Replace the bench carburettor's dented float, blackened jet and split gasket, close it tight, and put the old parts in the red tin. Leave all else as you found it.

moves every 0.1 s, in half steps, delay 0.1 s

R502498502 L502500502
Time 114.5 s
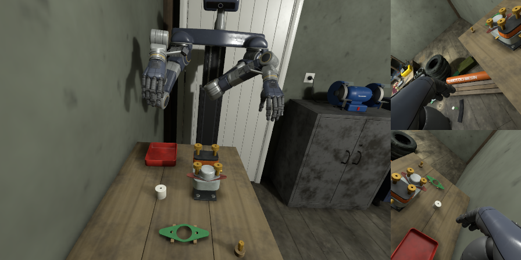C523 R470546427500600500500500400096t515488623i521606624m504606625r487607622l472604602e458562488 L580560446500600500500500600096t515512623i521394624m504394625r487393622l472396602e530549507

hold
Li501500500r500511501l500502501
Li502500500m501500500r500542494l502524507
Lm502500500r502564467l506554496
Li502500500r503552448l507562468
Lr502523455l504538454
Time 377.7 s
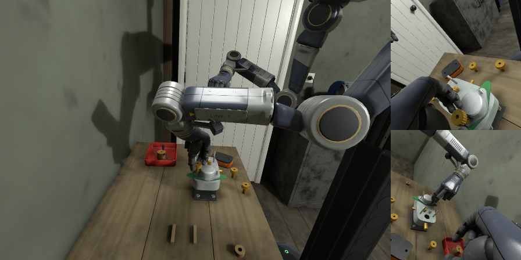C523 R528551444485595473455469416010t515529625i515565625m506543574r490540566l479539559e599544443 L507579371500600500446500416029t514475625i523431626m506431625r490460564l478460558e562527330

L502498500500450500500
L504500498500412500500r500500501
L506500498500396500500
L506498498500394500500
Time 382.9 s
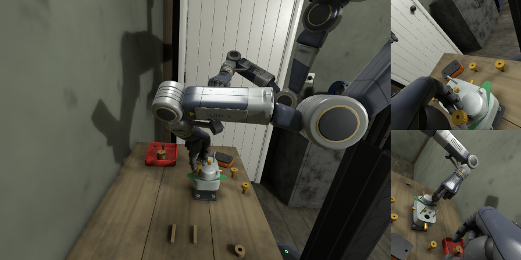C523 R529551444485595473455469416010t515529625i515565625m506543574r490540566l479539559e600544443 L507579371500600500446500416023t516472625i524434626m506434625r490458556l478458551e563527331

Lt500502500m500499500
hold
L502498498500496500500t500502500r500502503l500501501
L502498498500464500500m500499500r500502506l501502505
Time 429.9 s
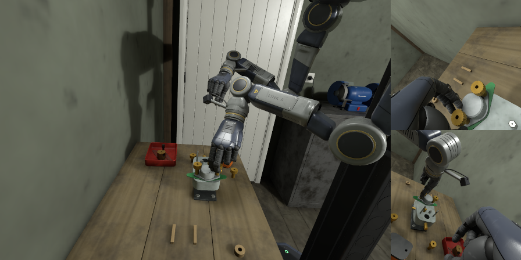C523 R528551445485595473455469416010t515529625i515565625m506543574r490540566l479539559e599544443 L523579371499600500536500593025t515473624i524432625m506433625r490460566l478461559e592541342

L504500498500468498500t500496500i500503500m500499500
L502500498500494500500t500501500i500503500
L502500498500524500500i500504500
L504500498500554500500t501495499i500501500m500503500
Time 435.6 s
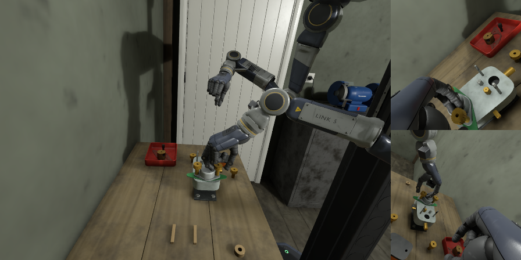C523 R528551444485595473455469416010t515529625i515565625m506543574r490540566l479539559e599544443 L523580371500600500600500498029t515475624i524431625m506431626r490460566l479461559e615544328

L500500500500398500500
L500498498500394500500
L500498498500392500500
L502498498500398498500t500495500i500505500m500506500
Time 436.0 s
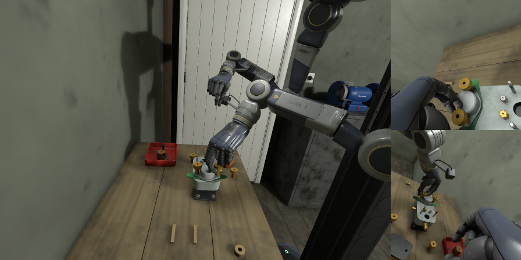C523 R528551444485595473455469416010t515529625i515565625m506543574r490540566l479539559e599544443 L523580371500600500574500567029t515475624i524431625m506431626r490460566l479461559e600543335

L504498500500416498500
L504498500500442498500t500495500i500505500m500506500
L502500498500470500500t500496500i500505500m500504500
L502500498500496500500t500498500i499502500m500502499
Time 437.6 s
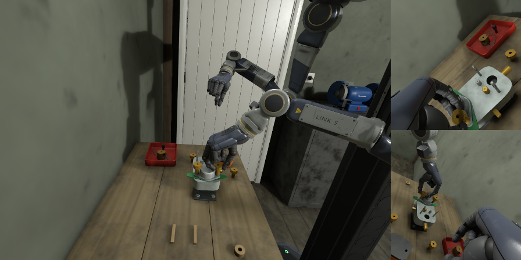C523 R528551444485595473455469416010t515529625i515565625m506543574r490540566l479539559e599544443 L523580370500600499597500475016t516469624i524437625m505438625r490459558l479460552e616544328

L504500498502590498500
L504500498500596498500t500480493r499499499
L504500500500602498500
L504500500502604498500
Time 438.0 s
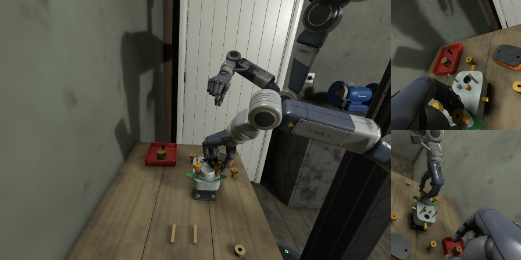C523 R528551445485595473455469416010t515529625i515565625m506543574r490540566l479539559e599544443 L523580370499600499560500420016t516469624i525437625m505438625r490459557l478459551e609544330

L504500498502606498500t500481493i498511496m500510496r500498499
L504500498500606498500t500485495i498509497m501508497
L504498500500604498500
L504498498500604500500t501483494i498510497m500509496
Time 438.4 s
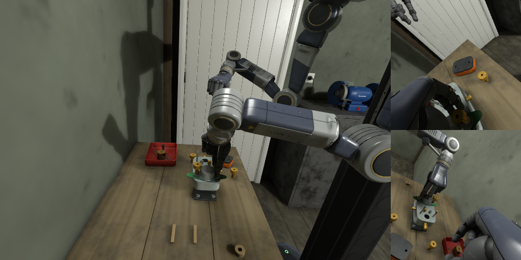C523 R528551444485595473455469416010t515529625i515565625m506543574r490540566l479539559e599544443 L523580370500600500485500401017t515469624i524437625m505438625r490457556l478459551e589541332

L504498498500596500500t501484495i498508498m500508497
L504498498500578500500t501482494i498509497m500509496
L504498498500554500500t501480493i498511497m500510496
L504498496500526500500t500479492
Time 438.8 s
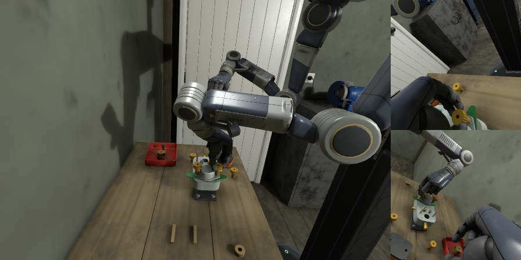C523 R528551445485595473455469416010t515529625i515565625m506543574r490540566l479539559e600544443 L522580371500600500425500434017t516469624i524437625m506438625r490457556l478459551e572533333

hold
hold
L504500498498524500500
L504500498498546500500
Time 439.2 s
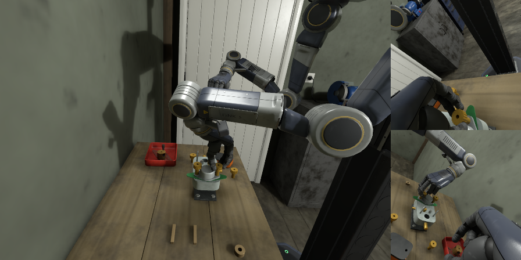C523 R528551445485595473455469416010t515529625i515565625m506543574r490540566l479539559e600544443 L522580371500600501418500443017t516469624i523437626m506438625r490457556l478459551e569532333

L504498496500534500500
hold
hold
Lt498479493i499512496
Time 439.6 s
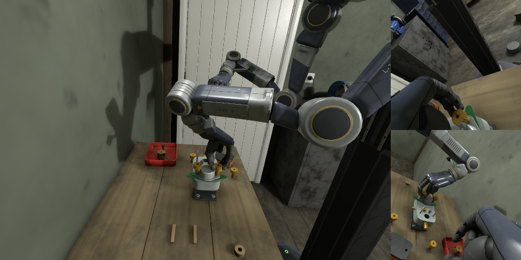C523 R528551445485595473455469416010t515529625i515565625m506543574r490540566l479539559e600544443 L522580371501600500407501463017t517469624i523437626m506438625r490457556l478459551e565529335

L504500496500504502500
L504500498498526502500
L504498498498544500500
L504498496500532500500
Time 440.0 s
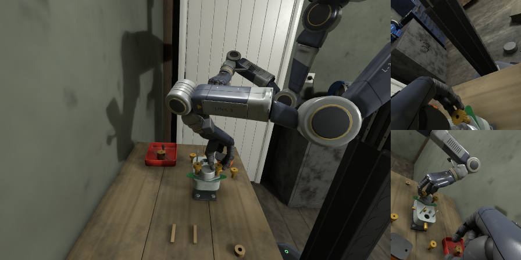C523 R528551445485595473455469416010t515529625i515565625m506543574r490540566l479539559e600544443 L523580371500600500404500470017t516470624i524438625m506439625r490457556l478459551e564528335

hold
hold
hold
L504500496500526502500e482486497
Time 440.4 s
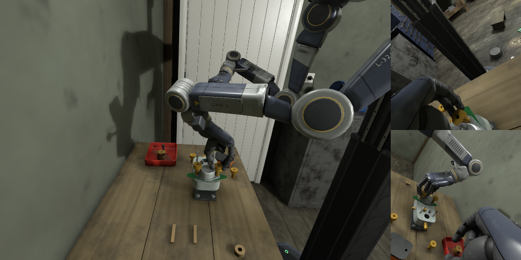C523 R528551445485595473455469416010t515529625i515565625m506543574r490540566l479539559e600544443 L523580371501600500401501484017t517470624i524438625m506439625r490457556l478459551e562526336

L504500496498548502500e469474494
L502500496498534500500
L502500498500512500500t496478492i498510497m501508497
hold
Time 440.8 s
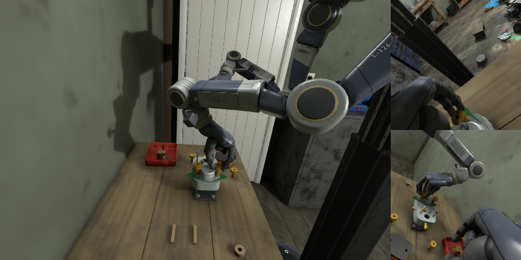C523 R528551445485595473455469416010t515529625i515565625m506543574r490540566l479539559e600544443 L523580371501600500400501506016t518470624i525438625m505439625r490457556l478459551e558523336

hold
L504500496500496502500t497489497i499505498m500505498
L504500498500494502500t501500500i500500499m500501500
L502500498t500501500i500498500m500499500
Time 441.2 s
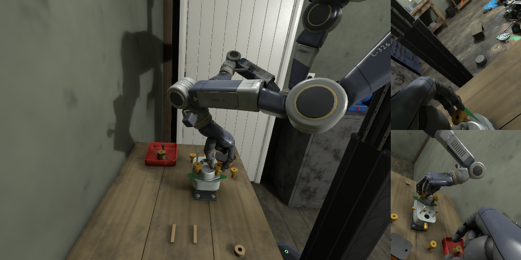C523 R528551445485595473455469416010t515529625i515565625m506543574r490540566l479539559e600544443 L523580371501600500400501506017t518470624i525438625m506438625r490457556l478459551e558523335

L502500498500498502500t500502500i500497501m500497500
Lt500503499i500496500m500497499
Lt499506500i500494500m500494499r500501502l500501502
Lt498505500i499495500m500494500r500504504l501503503
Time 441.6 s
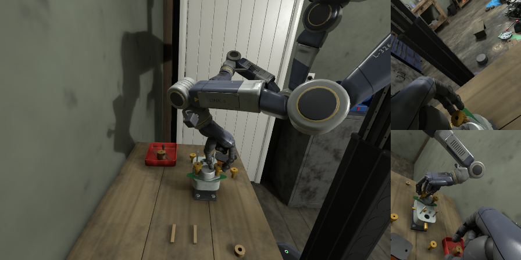C523 R528551444485595473455469416010t515529625i515565625m506543574r490540566l479539559e599544443 L523580370500600500400500504023t518473624i525435626m506435625r490457556l478459551e559523335

Lt498503500r500501505l501502505
L502498502t498500500m501498500r500501503l500501503
L502498502m501500500r500500506l500500502
Ll500500502
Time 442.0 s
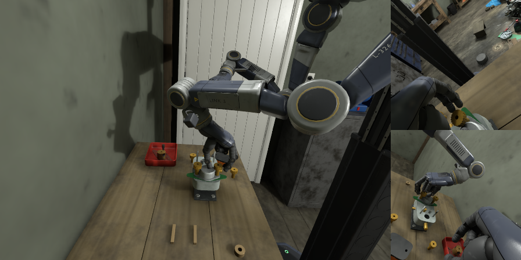C523 R528551445485595473455469416010t515529625i515565625m506543574r490540566l479539559e599544443 L523580371500600500400500504032t516477624i524430626m506429625r490459560l479461555e559523335

Lr500501504
Lr500500502l501500502
Ll501500502
Rt500499500i500502501m500500501
Rt500490502i500512503m499501512
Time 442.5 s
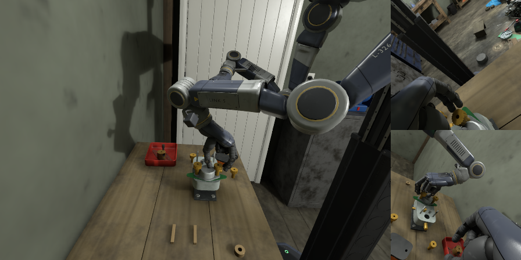C523 R528551445485595473455469416010t515529625i515565625m506543574r490540566l479539559e599544443 L523580371500600500400500504032t515477624i524430626m507430625r490460566l479461558e559523336

Rt500476502i502525502m498509532 Ll500500501
Rt500466499i505532499m499537547
Rt500469496i505527496m499558538
Rt500480496i507517496m502551519
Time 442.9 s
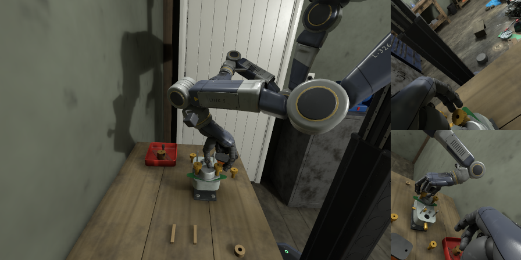C523 R528551445485595473455469416061t515502626i518594627m504563616r490540566l479539559e599544443 L523580371500600500400500504032t515477624i524430626m507430625r490460566l479461559e559523336

Ri505507498m502531503
hold
Rt500499500i501501500
hold
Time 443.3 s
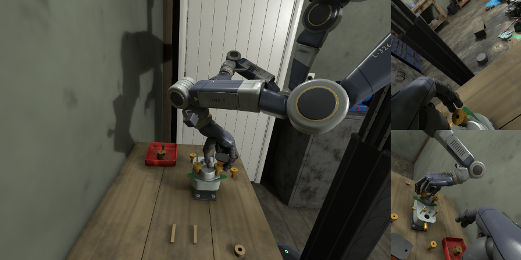C523 R528551445485595473455469416096t515488623i524606624m506606625r490540566l479539559e599544443 L523580371500600500400500504032t515477624i524430626m507430625r490460566l479461560e559523336

Rm500501500
R502500498t500508502i500494502m500497500 L502496500
R505514488504500498500t500517502i500484502m500488500 L502478500e482484479
R508532473508500495500t500516501i500485501 L502456498500498500500e468470456
R511552457512502495500i500489500m500489500 L503450484500486498500e471470444
R513568443515502493500t500500499i500502500m500499500 L508454471502470494500e487480439
